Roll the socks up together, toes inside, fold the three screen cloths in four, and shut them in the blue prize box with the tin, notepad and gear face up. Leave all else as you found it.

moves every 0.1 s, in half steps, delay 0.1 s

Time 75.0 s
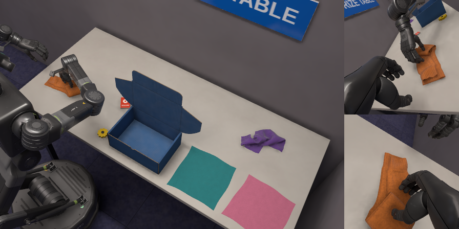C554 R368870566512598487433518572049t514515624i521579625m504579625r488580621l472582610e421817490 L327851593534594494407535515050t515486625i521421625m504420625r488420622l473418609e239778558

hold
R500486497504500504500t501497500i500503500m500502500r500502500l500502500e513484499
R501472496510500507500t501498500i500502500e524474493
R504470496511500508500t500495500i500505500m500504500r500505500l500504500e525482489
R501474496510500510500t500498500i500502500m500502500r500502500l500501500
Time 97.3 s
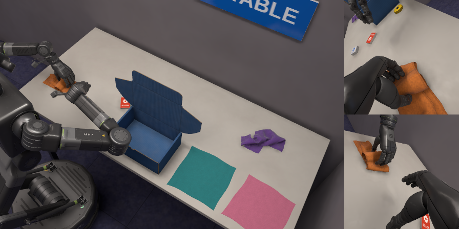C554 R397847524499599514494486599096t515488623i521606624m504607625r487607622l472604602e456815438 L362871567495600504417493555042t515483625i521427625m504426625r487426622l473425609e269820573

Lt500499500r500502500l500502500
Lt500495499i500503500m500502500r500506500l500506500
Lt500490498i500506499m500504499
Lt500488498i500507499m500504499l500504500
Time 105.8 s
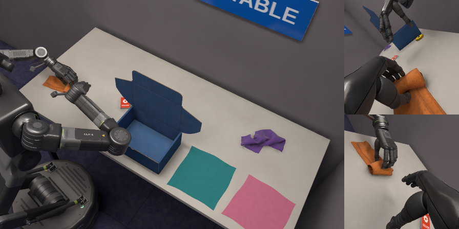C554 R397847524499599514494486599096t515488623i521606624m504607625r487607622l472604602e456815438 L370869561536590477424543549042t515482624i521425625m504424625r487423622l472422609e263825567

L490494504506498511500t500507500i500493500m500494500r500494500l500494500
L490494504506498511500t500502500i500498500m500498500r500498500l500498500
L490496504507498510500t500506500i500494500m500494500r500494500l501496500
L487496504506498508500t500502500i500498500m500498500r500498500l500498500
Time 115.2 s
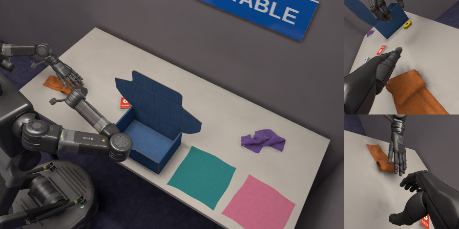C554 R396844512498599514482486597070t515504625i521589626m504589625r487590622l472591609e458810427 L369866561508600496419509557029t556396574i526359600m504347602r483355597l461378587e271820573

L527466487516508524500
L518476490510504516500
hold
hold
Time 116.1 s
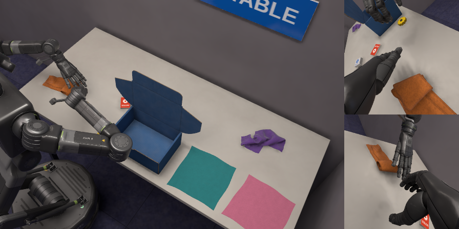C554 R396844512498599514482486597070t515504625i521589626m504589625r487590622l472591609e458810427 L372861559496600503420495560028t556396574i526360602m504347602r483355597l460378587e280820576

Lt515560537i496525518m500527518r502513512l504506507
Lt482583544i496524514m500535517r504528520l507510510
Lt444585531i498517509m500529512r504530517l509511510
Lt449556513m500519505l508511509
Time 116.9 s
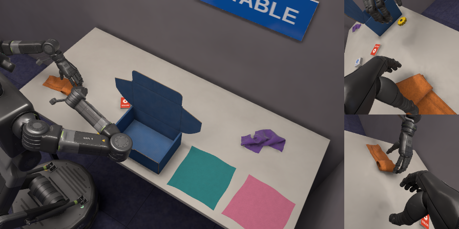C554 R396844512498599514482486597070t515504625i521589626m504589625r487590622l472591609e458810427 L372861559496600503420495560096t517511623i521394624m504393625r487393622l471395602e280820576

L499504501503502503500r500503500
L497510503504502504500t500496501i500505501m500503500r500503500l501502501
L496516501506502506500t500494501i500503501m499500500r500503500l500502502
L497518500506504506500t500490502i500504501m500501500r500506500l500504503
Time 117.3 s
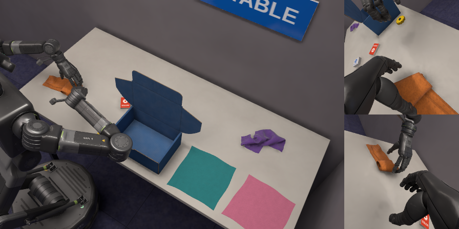C554 R396844512498599514482486597070t515504625i521589626m504589625r487590622l472591609e458810427 L372863560494600505421492561096t515509624i521399625m504396625r488397622l472397603e281820576

L499518501504504507500t500497500i500504500m500505500l500502501
L499520501506504506500l500502501
L500522500i500499499m499500500
L500524497501500501500t500495501i500501500m500501500
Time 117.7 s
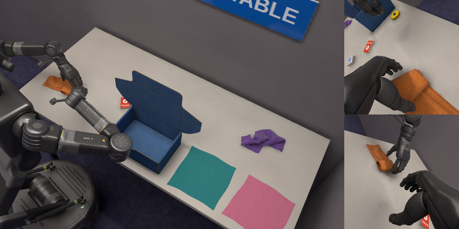C554 R396844512498599514482486597070t515504625i521589626m504589625r487590622l472591609e458810427 L371867561490599509424487563087t515504624i521403626m504401625r488402622l472401605e283821576

L499524499t499500500i499500500m500502500
L499522499i500501500
L499514499
hold
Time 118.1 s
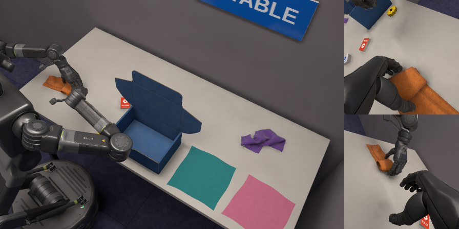C554 R396844512498599514482486597070t515504625i521589626m504589625r487590622l472591609e458810427 L371872560489599509423486563086t515503625i521403625m504402625r488402622l472401605e283823575

Lt500501500
Li500499500
Lt500499500i500501500l500498499
Lt500498500m500501500r500502500l501502501
L497498500t500493501i500504501m500502500r500505500l501505502
L496498501500498500500t500496500i500504500m500505500l500503501
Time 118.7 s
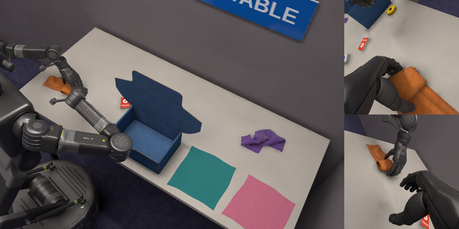C554 R396844512498599514482486597070t515504625i521589626m504589625r487590622l472591609e458810427 L371873561489599509423486563083t515502625i521404626m504403625r488404622l472403606e283823575

L496498501t500497500i500502500m500501500r500505500l500504502
L496498501t500494500i500503500m500502500l500503502
L496498501501498501500t500498500m500505500r500503500l500504502
L496498501t500497500i500504500m500505500r500504500l500504501
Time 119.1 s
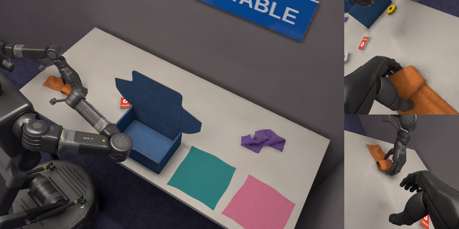C554 R396844512498599514482486597070t515504625i521589626m504589625r487590622l472591609e458810427 L370873561489599509423486562073t515496625i521408626m504407625r488409622l472408608e282823575

L496498501500498500500t500498499m500505500r500504500l500503501
L496498501500498500500t500497500i500503500m500505500r500505500l500504500
Lt500496500i500503500m500505500r500504500
L496496501499498499500t500495500i500503500m500505500r500504500l500504500
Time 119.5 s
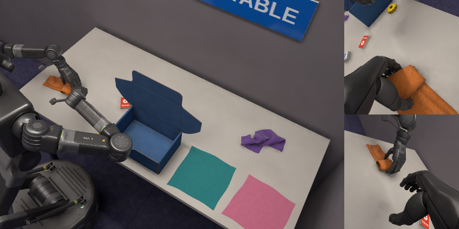C554 R396844512498599514482486597070t515504625i521589626m504589625r487590622l472591609e458810427 L370873562489599509422486561065t515493625i521412626m504414625r488415622l472414609e281822575

L494496503497496494500i500503500m500505500r500503500
L494496503494496492500t500496500i500504500m500505500r500504500l500503500
L493496501493496490500t500496500m500504500l500503500
L494496503493498490500t500496500i500504500m500504500r500504500l500504500
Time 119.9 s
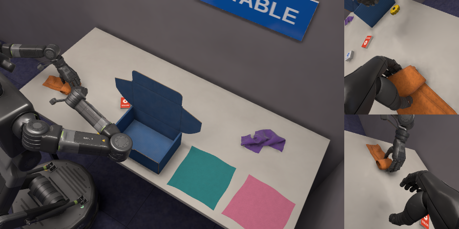C554 R396844512498599514482486597070t515504625i521589626m504589625r487590622l472591609e458810427 L369872562494600505420492559055t515488624i521417626m504419625r488419622l472417609e278822575

L496496501493498490500t500496500i500504500m500503500r500503500
L496496501493496490500t500496500i500504500m500504500r500504500l500503500
L493496501493496490500t500496500i500505500l500503500
L494494503493496490500t500496500i500505500m500504500r500504500l500504500
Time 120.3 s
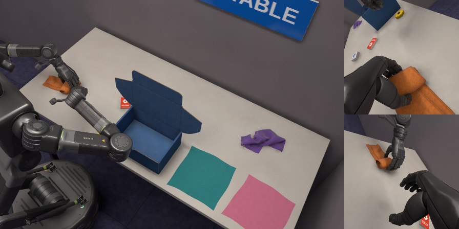C554 R396844512498599514482486597070t515504625i521589626m504589625r487590622l472591609e458810427 L368872563501600500418501557046t515483624i521421626m504424625r488423622l472421609e273821573

L496494501494498492500t500501500i500502500m499500500
L496496501494498492500t500496499i500503499m500502499r500506500l500505500
L494494503493496490500t501491499i500505499m500503500l500505500
L494496503492496489500t501488498i500506499m500504499
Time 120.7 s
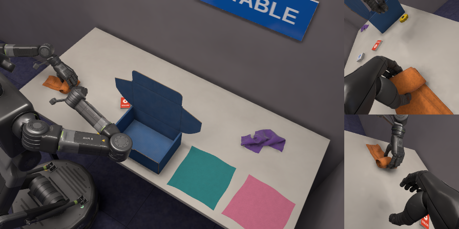C554 R396844512498599514482486597070t515504625i521589626m504589625r487590622l472591609e458810427 L367871563507600495417509555038t515478624i521426625m504426625r488429622l472427609e269821572

L494496503490496484500t501490499i500505500m500503500r500502500
L494496503489496483500t500493499i500505500m500504500r500503500l500503500
L493496501490498482500t500495499i500505499m500504500r500504500l500504500
L493496501489498480500t500495499i500505499m500504499r500505500l500504500
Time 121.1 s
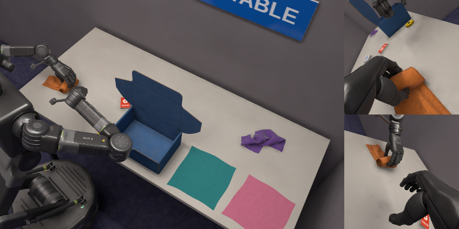C554 R396844512498599514482486597070t515504625i521589626m504589625r487590622l472591609e458810427 L367870564519597488418522552022t516469623i521432625m504431625r488432622l472431609e264821570

L493498501489496480500t500496499i500504499m500504499r500504500l501504500
L494498503487496482500t500496500m500503500
L494498503489496483500i500502500r500502500
L494496503489498483500t500497499i500503500m500502500r500502500l500502500
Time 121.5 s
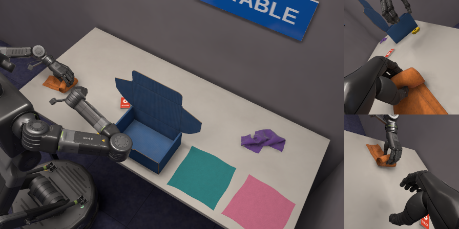C554 R396844512498599514482486597070t515504625i521589626m504589625r487590622l472591609e458810427 L366870564532593481421537548016t516465623i521435624m504434625r488436622l473435609e260822567

L493496501489498480500t500496499i500504500m500503500r500503500l500502500
L494498500489496480500l500502500e486508486
L494498500489496483500t500496499i500504499m500503499r500502500l500502500
L496498501492498486500t500495499i500504499m500503499r500502500l500502500
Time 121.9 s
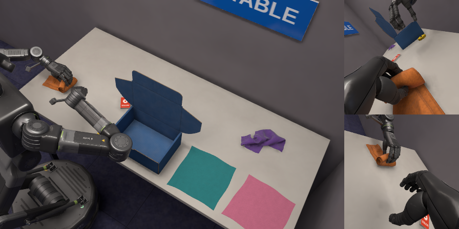C554 R396844512498599514482486597070t515504625i521589626m504589625r487590622l472591609e458810427 L365869564545586475425551543013t515465622i521437625m504436625r488439622l473437609e257823564

Lr500502500
hold
Ll500501500
Lt500497500m500502500r500501500
Lt500499500i500502500
Lr500502500l500501500
Lt500499500
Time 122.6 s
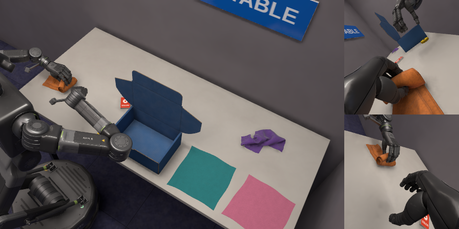C554 R396844512498599514482486597070t515504625i521589626m504589625r487590622l472591609e458810427 L365869564547584473427554542014t515466624i521437625m504438625r488442622l472440609e256825563

Lt500499500r500502499l500501500
Lt500500501
Li500501500m500501500l500501500
L500498500501500501500t500501500r500499500l500499500
L499496501503498506500r500498500l500497500
L496496501504498507500t500506500i500496500m500495500r500491500l500491500
L494496503504498507500t500504500i500497500m500496500r500493500l500494500
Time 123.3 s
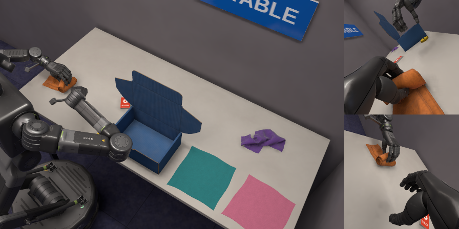C554 R396844512498599514482486597070t515504625i521589626m504589625r487590622l472591609e458810427 L364869565545586475425552542018t515470624i521436625m504437625r488439621l472437609e256823564

L494496503504500507500t500506500i500495500m500494500r500492500l500492500
L494494503503500508500t500502500i500498500m500497500r500497500l500497500
L494494503504498510500t500505500i500495500m500495500r500495500l500494500
L492496503506498508500t500501500i500498500m500498500r500498500l500498500
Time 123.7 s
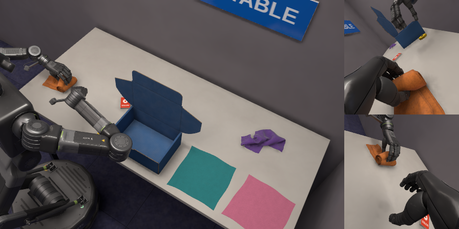C554 R396844512498599514482486597070t515504625i521589626m504589625r487590622l472591609e458810427 L363868566540589478422546542029t515475624i521431625m504431625r488431622l472429609e255820565

L492496503504500507500t500505500i500495500m500495500r500495500l500494500
L492496506503500506500t500502500i500498500m500498500r500498500l500498500
L492496506503498506500t500505500i500495500m500495500r500495500l500495500
L490496504504498507500t500502500i500497500m500497500r500497500l500498500
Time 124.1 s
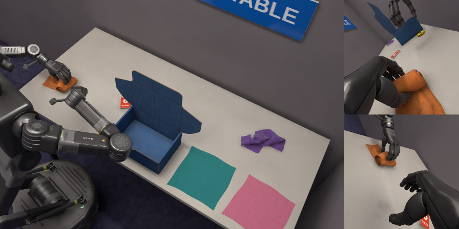C554 R396844512498599514482486597070t515504625i521589626m504589625r487590622l472591609e458810427 L360868567536591480420541543037t515479624i521427625m504427625r488427622l472425609e254817565

L489496506504500507500t500505500i500495500m500495500r500495500l500495500
L487496507503500506500t500503500i500497500
L486496506503498506500t500505500i500496500m500496500r500495500l500495500
L487496504503498506500t500502500m500497500l500495500
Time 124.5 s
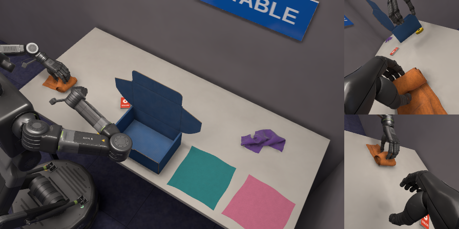C554 R396844512498599514482486597070t515504625i521589626m504589625r487590622l472591609e458810427 L358868569532593483418537543047t515484624i521422625m504422625r488421622l472419609e253814566

L486498506504500507500t500505500i500496500m500496500r500496500
L487498507504500507500m500496500r500497500l501497500
L487496507504500507500t500506500i500496500m500496500r500496500l501497500
L487496507504498507500i500498500
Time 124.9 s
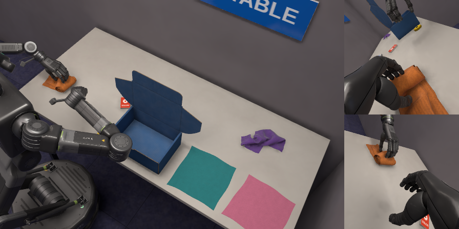C554 R396844512498599514482486597070t515504625i521589626m504589625r487590622l472591609e458810427 L355868570528595485416532544057t515489624i521418625m504417625r487417622l473414609e252812566

L487498507504498507500t500505500i500495500m500496500r500496500l500496500
L486498506504500507500i500499500m500498500r500498500l500498500
L486498506503500508500t500505500i500495500m500495500r500495500l500498500
L487498507503498508500i500498500m500498500r500499500l500498499
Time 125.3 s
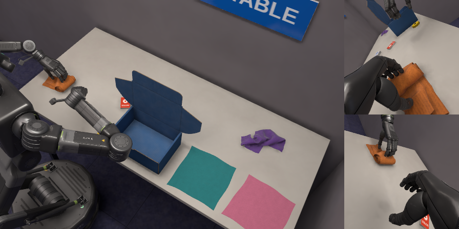C554 R396844512498599514482486597070t515504625i521589626m504589625r487590622l472591609e458810427 L351868572523597488414526544066t514494624i521414625m504413625r487413622l472410609e251809566

L487498507504498507500t501505500i500494500m500495500r500495500l500496498
L484498507506500508500t501503500i500497500m500499500r500499500l500496499
L484498507506500508500t500505500i500494500m500494500r500494500l499493498
L484498507503498508500t500505500i500494500m500494500r500493500l499493497
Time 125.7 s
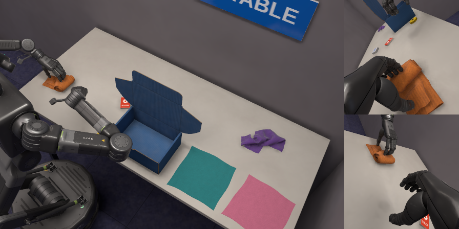C554 R396844512498599514482486597070t515504625i521589626m504589625r487590622l472591609e458810427 L348868574518598491412520544076t515499624i521408626m503408625r487409622l472407608e250807566

L489498506503500506500r500494500
hold
L500498500501500501500
hold
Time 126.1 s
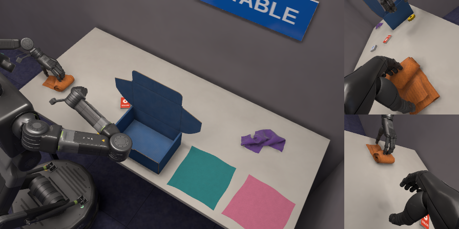C554 R396844512498599514482486597070t515504625i521589626m504589625r487590622l472591609e458810427 L346868575515599493412517544085t515503624i521403626m503403625r487403622l473406607e249805566

hold
hold
L492500503
L484500507501500501500
L483500509
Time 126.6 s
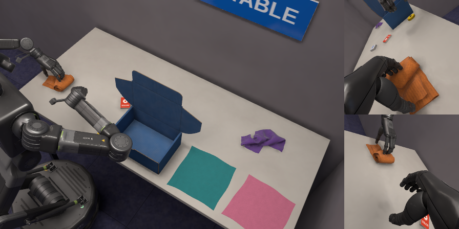C554 R396844512498599514482486597070t515504625i521589626m504589625r487590622l472591609e458810427 L345868575515599493412516544085t515503624i521403626m503403625r487403622l473406607e248804566

L486500508501500504500
L489500506
L494496503
L497488500501500501500
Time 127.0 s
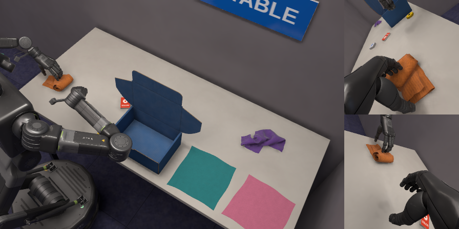C554 R396844512498599514482486597070t515504625i521589626m504589625r487590622l472591609e458810427 L342868577513599494411514544085t515503624i521403626m503403625r487403622l473406607e248803565

L500480500
L501472499
L503470497t500501500r500499500l500496498
L506476494503502508500
